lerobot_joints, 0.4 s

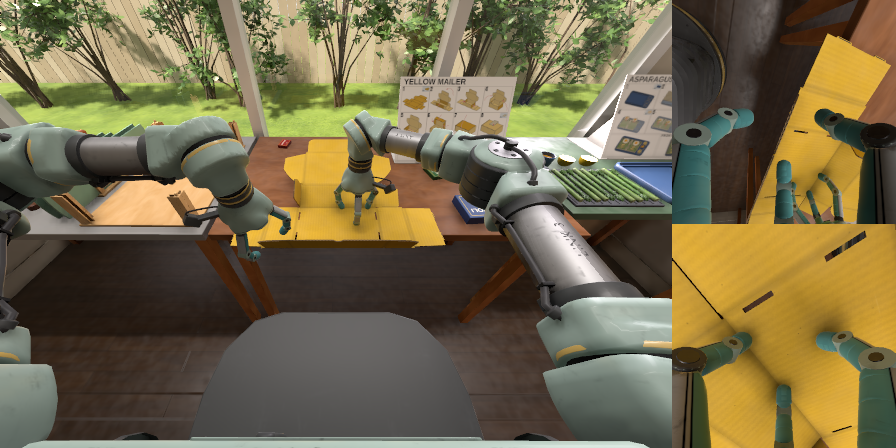R joints 92 11 -98 62 -116 102 79, 604 -57 762, 0 1 -100, -50 87 1, 75, tips 0 -45 147, 40 23 146, -39 23 147. L joints 102 42 -92 129 -127 107 101, 430 165 845, 24 -1 -97, 64 75 15, 72, tips 0 44 147, 38 -22 147, -38 -22 147. Torso joints 187. Base. Head 0 46. Camera 102 1 1224, 69 0 -72, 0 -100 0
{"right_j1.pos": 92.2, "right_j2.pos": 10.8, "right_j3.pos": -97.5, "right_j4.pos": 61.9, "right_j5.pos": -115.9, "right_j6.pos": 101.7, "right_j7.pos": 79.4, "right_grip.pos": 53, "right_thumb_x.pos": 0.0, "right_thumb_y.pos": -45.4, "right_thumb_z.pos": 146.7, "right_index_x.pos": 39.7, "right_index_y.pos": 22.8, "right_index_z.pos": 146.4, "right_middle_x.pos": -39.1, "right_middle_y.pos": 22.5, "right_middle_z.pos": 146.7, "left_j1.pos": 102.1, "left_j2.pos": 42.4, "left_j3.pos": -91.7, "left_j4.pos": 128.6, "left_j5.pos": -126.8, "left_j6.pos": 106.9, "left_j7.pos": 101.2, "left_grip.pos": 51, "left_thumb_x.pos": 0.0, "left_thumb_y.pos": 43.9, "left_thumb_z.pos": 146.5, "left_index_x.pos": 37.9, "left_index_y.pos": -21.8, "left_index_z.pos": 146.6, "left_middle_x.pos": -38.1, "left_middle_y.pos": -22.1, "left_middle_z.pos": 146.6, "t1.pos": 186.5, "forward.pos": 0.0, "left.pos": 0.0, "turn_left.pos": 0.0, "pan.pos": 0.0, "tilt.pos": 46.0}

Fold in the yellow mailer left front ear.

{"right_j1.pos": 90.9, "right_j2.pos": 10.3, "right_j3.pos": -98.2, "right_j4.pos": 61.3, "right_j5.pos": -116.6, "right_j6.pos": 100.7, "right_j7.pos": 79.2, "right_grip.pos": 54, "right_thumb_x.pos": 0.0, "right_thumb_y.pos": -45.6, "right_thumb_z.pos": 147.6, "right_index_x.pos": 38.7, "right_index_y.pos": 22.4, "right_index_z.pos": 148.2, "right_middle_x.pos": -41.2, "right_middle_y.pos": 24.6, "right_middle_z.pos": 148.4, "left_j1.pos": 98.1, "left_j2.pos": 53.6, "left_j3.pos": -98.0, "left_j4.pos": 133.3, "left_j5.pos": -133.5, "left_j6.pos": 99.9, "left_j7.pos": 86.3, "left_grip.pos": 60, "left_thumb_x.pos": 0.0, "left_thumb_y.pos": 51.8, "left_thumb_z.pos": 146.5, "left_index_x.pos": 45.0, "left_index_y.pos": -26.0, "left_index_z.pos": 146.6, "left_middle_x.pos": -45.1, "left_middle_y.pos": -26.3, "left_middle_z.pos": 146.6, "t1.pos": 186.0, "forward.pos": -0.2, "left.pos": -0.1, "turn_left.pos": 0.0, "pan.pos": 0.1, "tilt.pos": 46.0}
